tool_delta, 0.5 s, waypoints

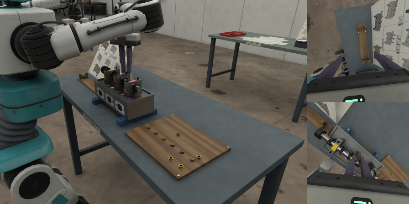R -122 322 1018, 0 100 -1, 94 0 -35, 19. L -409 289 1278, 0 100 0, 80 0 59, 128. Base. Camera 504, 0 43 90, 100 -1 0

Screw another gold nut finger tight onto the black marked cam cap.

R500500500500500477481 L500500500500500500500 B500500500
